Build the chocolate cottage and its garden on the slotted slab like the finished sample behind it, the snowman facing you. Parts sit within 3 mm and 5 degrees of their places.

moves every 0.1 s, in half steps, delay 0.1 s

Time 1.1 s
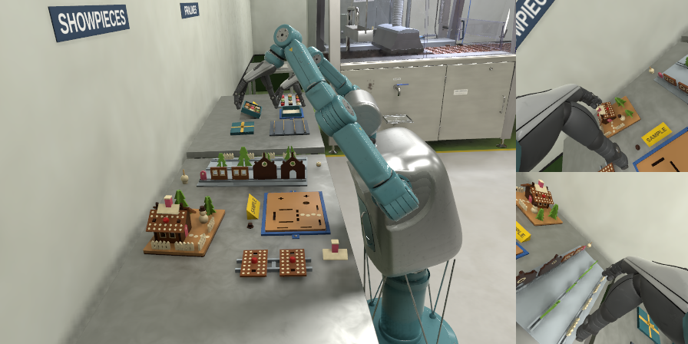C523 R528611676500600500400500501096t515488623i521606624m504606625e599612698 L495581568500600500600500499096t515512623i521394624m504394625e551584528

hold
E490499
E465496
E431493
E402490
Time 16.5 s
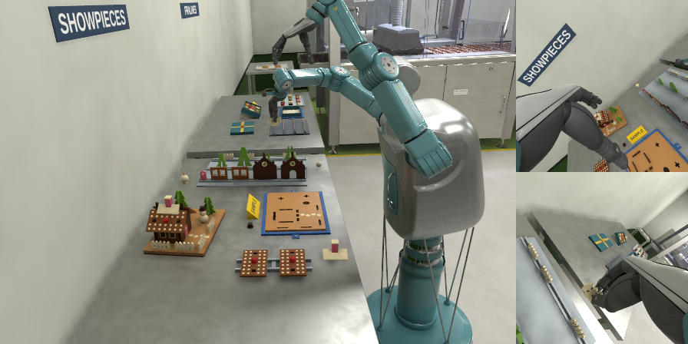C523 R512630694499600501474499596001t515538624i521555625m504555625e584591703 L527553592494600500600506496096t515512623i521394624m504394625e589561561

R536500486500462498500
R536502486500462500500
R536502486498462500500
R536502486498462498500
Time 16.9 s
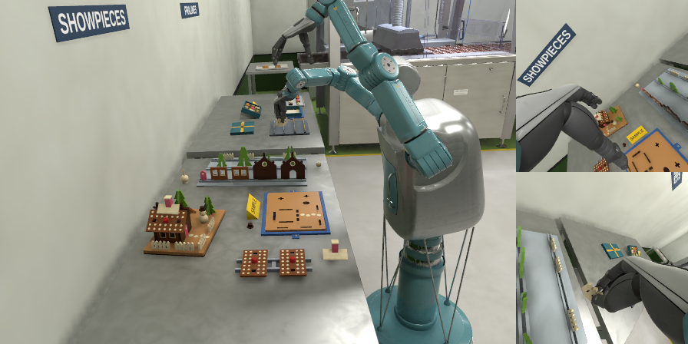C523 R520631691499600501448499586001t515538624i521555625m504555625e593592711 L527553592494600500600506496096t515512623i521394624m504394625e589561561

R536502486500462498500
R536502484500462500500
R536502484500462500500e537530527
R536500486500462498500
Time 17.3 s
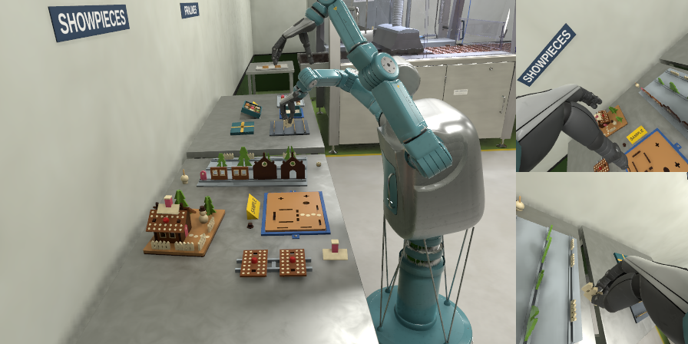C523 R527631688499600501427499568001t515538624i521555625m504555625e602596717 L527553592494600500600506496096t515512623i521394624m504394625e589561561

R536502486500462498500
R536502486498464500500
R538502486498464500500
R536502486500462500500
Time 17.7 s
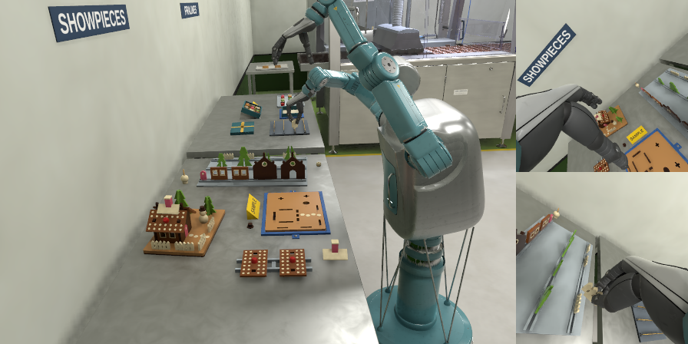C523 R535631685499600500411499546001t515538624i521555625m504555625e610602721 L527553592494600500600506496096t515512623i521394624m504394625e589561561

R536502486500462498500
R534502485500464498500
R532502487500466500500
R527502490500472500500
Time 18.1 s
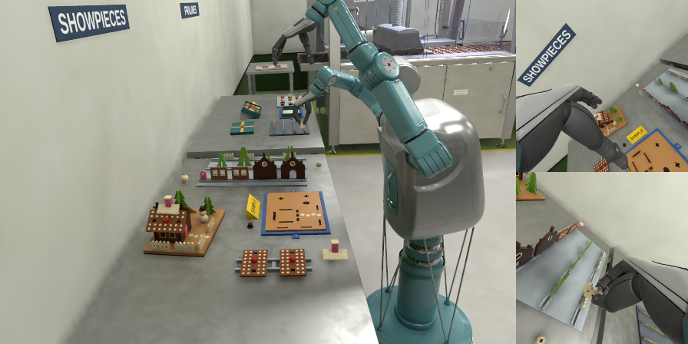C523 R542632682500600500402500520001t515538624i521555625m504555625e617608724 L527553592494600500600506496096t515512623i521394624m504394625e589561561

R519500493500480500500
R511500494500488498500
Ri499493498m501495498
hold
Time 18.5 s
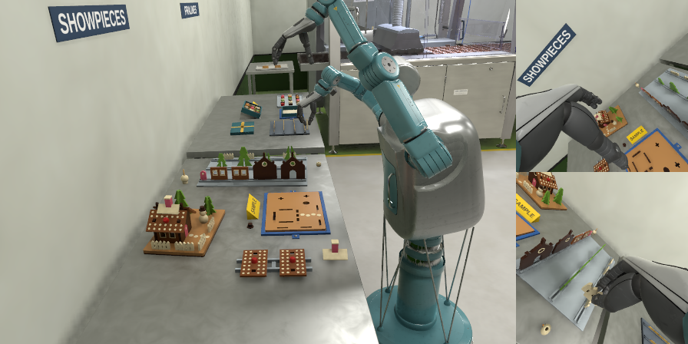C523 R547632680500600500400500504001t515538624i521555625m504555625e621612725 L527553592494600500600506496096t515512623i521394624m504394625e589561561

hold
hold
R500500502
R501500504
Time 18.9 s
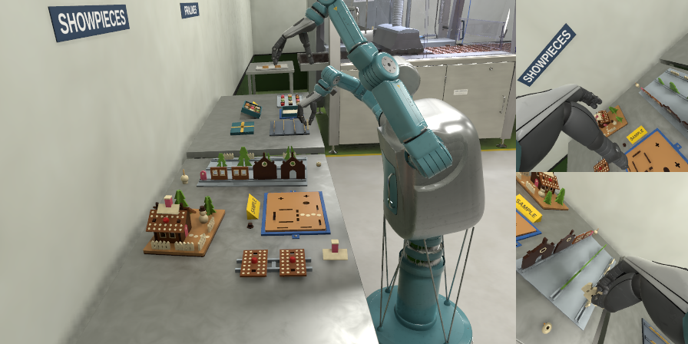C523 R547632680500600500400500504001t515538624i521555626m505555625e621612725 L527553592494600500600506496096t515512623i521394624m504394625e589561561

R503500508500502500500
R504498510500504500500
R504498512500504500500
R506500513500504500500
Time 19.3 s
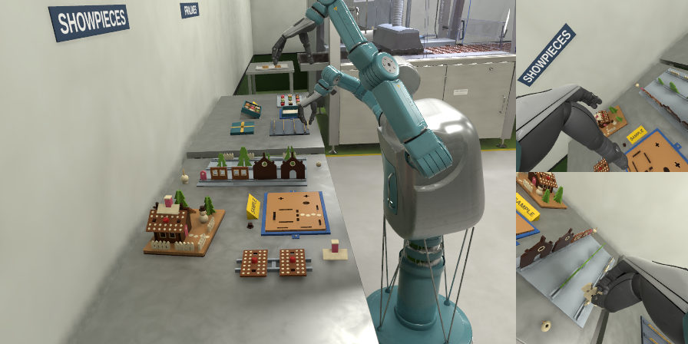C523 R547632681500600500400500506001t515538624i521555626m505555625e621612725 L527553592494600500600506496096t515512623i521394624m504394625e589561561

R506500515500506500500
R507500517500506500500
R507500517500506500500
R507502517500506500500
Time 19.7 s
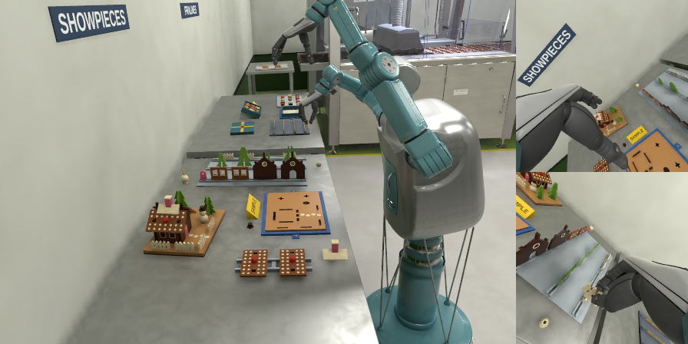C523 R549632685500600500400500510001t515538624i521555626m505555625e623614725 L527553592494600500600506496096t515512623i521394624m504394625e589561561

R506502515500506500500
R506504515500506500500
R506504513
R506504509500504500500
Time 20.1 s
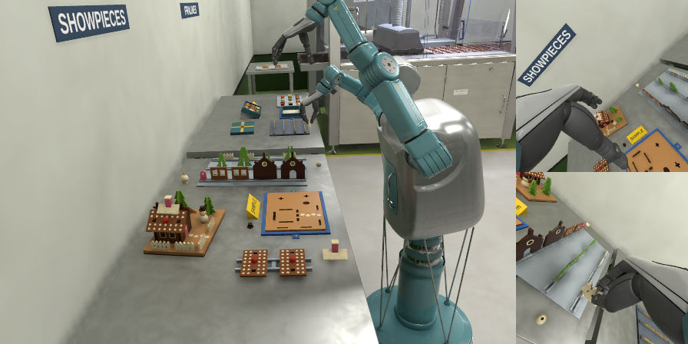C523 R550633688500600500401500514001t515538624i521555626m505555625e625616726 L527553592494600500600506496096t515512623i521394624m504394625e589561561

R503504506
R502506502
R500506498
R497504494
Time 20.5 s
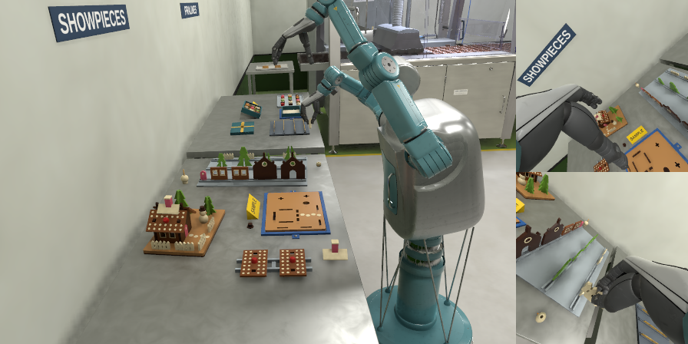C523 R551634689500600500401500515001t515538624i521555626m505555625e626618726 L527553592494600500600506496096t515512623i521394624m504394625e589561561

R497502492500498500500
R496502490500496500500e516464498
Re526456496
R500500502e516486499
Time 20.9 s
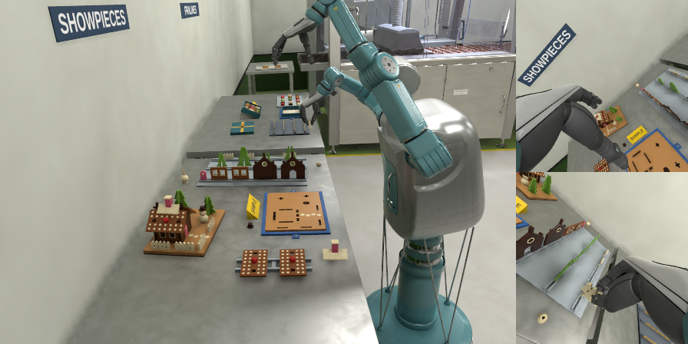C523 R550634687500600500401500514001t515538624i521555626m505555625e626617726 L527553592494600500600506496096t515512623i521394624m504394625e589561561

R500502502e496518501
R497500496e469540499
R494500487500496500500e447554496
R491496479502492500500e426568491
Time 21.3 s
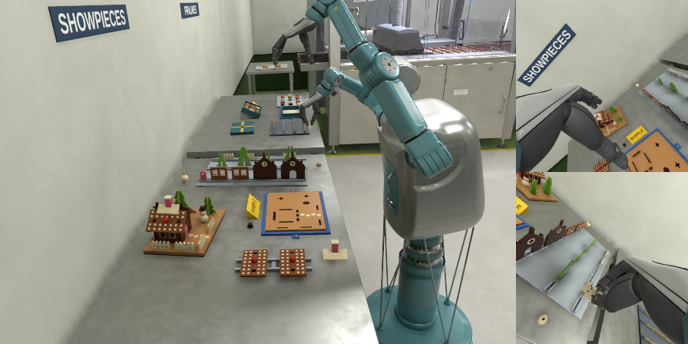C523 R550634686499600499401500513001t515538624i521555626m505555625e625617726 L527553592494600500600506496096t515512623i521394624m504394625e589561561

R490494477502492500500e418574491
R490494475500492500500e417574489
R492494477498492500500e423574490
R495496483496492503500e438570492
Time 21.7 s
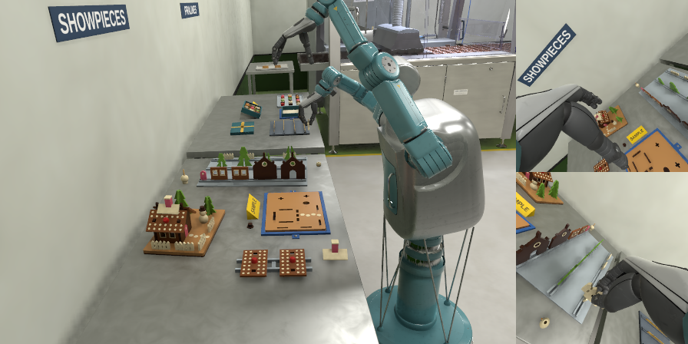C523 R548633682501600501400501508001t515538624i521555626m505555625e621616725 L527553592494600500600506496096t515512623i521394624m504394625e589561561

R498494490e450566492
R499496494498496502500e452564493
R499496494498496502500e454562493
Re454562493
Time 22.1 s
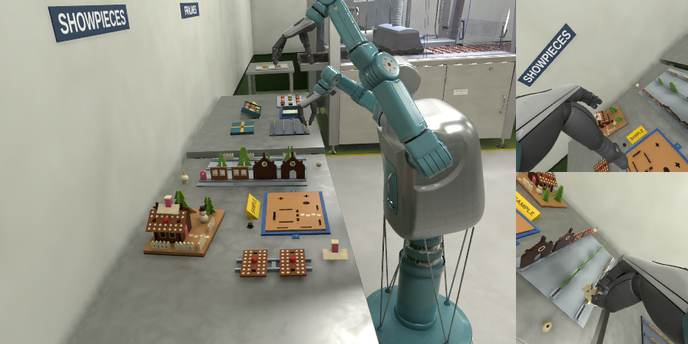C523 R547632680501600501400501506001t515538624i521555626m505555625e618616725 L527553592494600500600506496096t515512623i521394624m504394625e589561561

Re459562494
R502500502e463562494
Re463562494
Re461562494
Re461562494
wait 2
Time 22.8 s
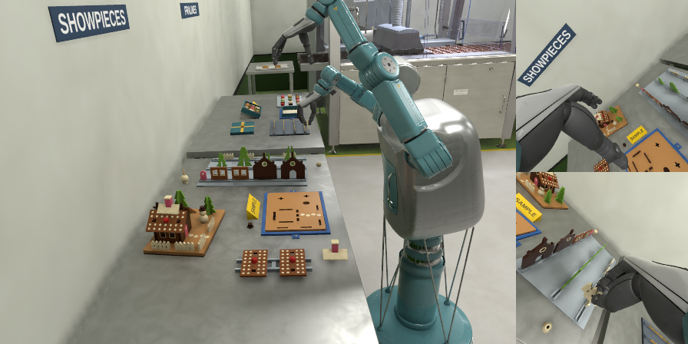C523 R547632680501600500400501505001t515538624i521555626m505555625e617616725 L527553592494600500600506496096t515512623i521394624m504394625e589561561

R500502502
R499504504
R499510516
R499516531
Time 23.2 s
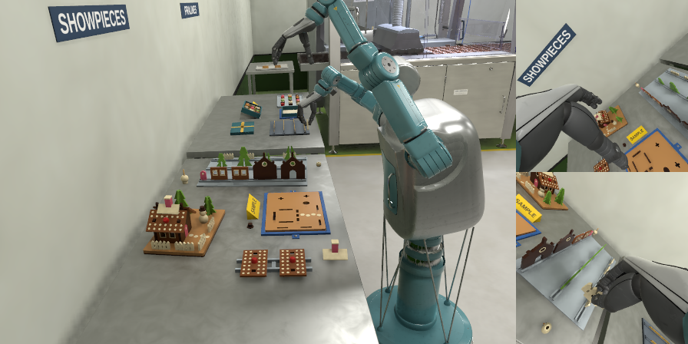C523 R547633681500600500400500504001t515538624i521555626m505555625e619616725 L527553592494600500600506496096t515512623i521394624m504394625e589561561

R497526545
R494532554
R496530549
R498524539
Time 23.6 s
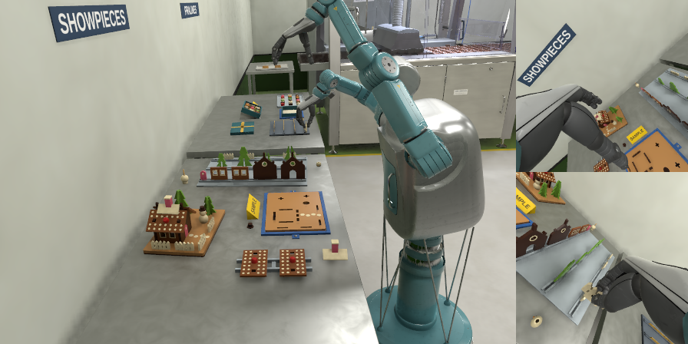C523 R546638690500600500400500504001t515538624i521555626m505555625e626618726 L527553592494600500600506496096t515512623i521394624m504394625e589561561

R498514525500498502500e514512500
R498506511 Le505500503
R498500502
hold
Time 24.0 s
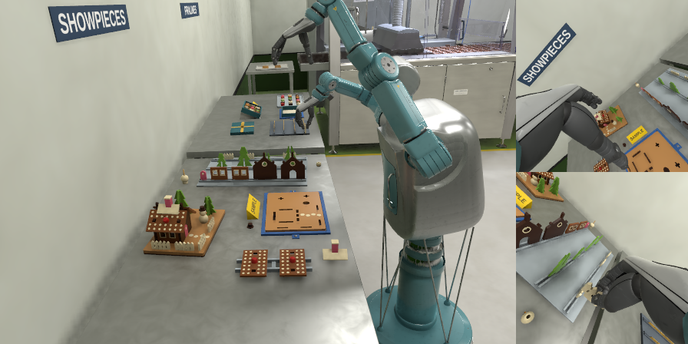C523 R545641694499600500400499503001t515538624i521555626m505555625e630620726 L527553592494600500600506496096t515512623i521394624m504394625e589561561

hold
hold
hold
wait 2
Re494508501
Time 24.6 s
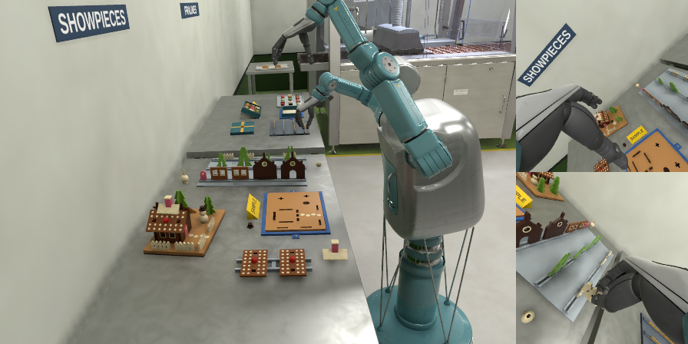C523 R546641694499600500400499504001t515538624i521555626m505554625e630620726 L527553592494600500600506496096t515512623i521394624m504394625e590561561

Le500500500
hold
Re494506501
Le500500500
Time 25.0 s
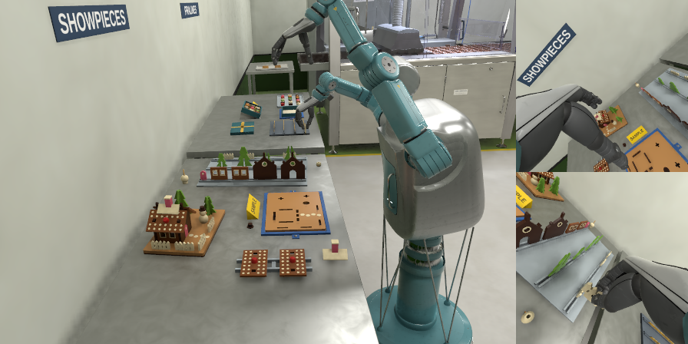C523 R546641694499600500400499504001t515538624i521555626m505554625e629621726 L527553592494600500600506496096t515512623i521394624m504394625e590561561

Re494508499
Le507500507
Re494510499
Le507498505
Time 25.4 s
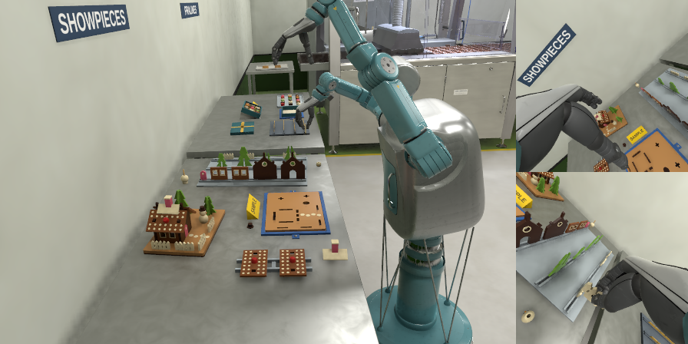C523 R546641694499600500400499504001t515538624i521555626m505554625e628623726 L527553592494600500600506496096t515512623i521394624m504394625e589561561

Re492512499
R500502500500500498500 Le507500507
R500500500e490516500
Re488520498 Le507498505
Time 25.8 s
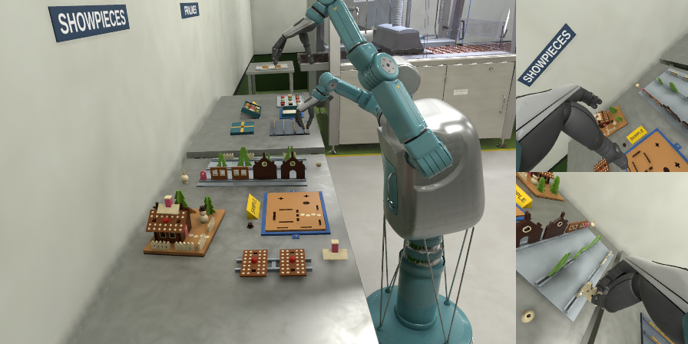C523 R546641694499600500400499504001t515538624i521555626m505554625e627625726 L527553592494600500600506496096t515512623i521394624m504394625e589561561

R500498500e486526498
Re483526497
Re479534495
Re472542492 Le505500505
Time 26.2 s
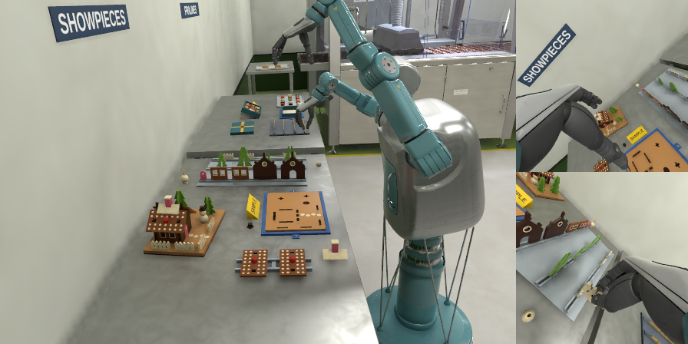C523 R546641694500600500400500504001t515538624i521555626m505554625e624630725 L527553592494600500600506496096t515512623i521394624m504394625e589561561

Re464550488
Re468542487
hold
hold
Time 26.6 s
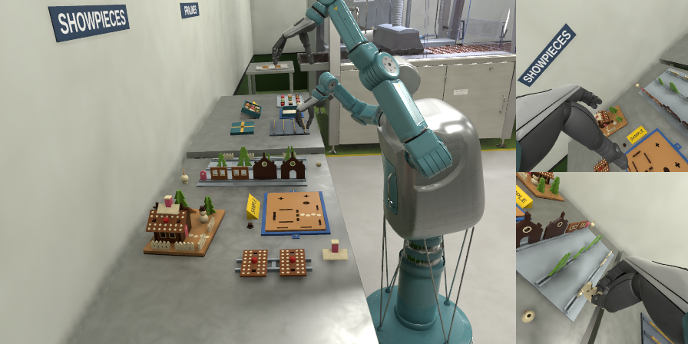C523 R546641694500600499400500503001t515538624i521555626m505554625e618639723 L527553592494600500600506496096t515512623i521394624m504394625e590561561

hold
hold
R500500498t502510497i499492497m500496498
R499500494e507486505
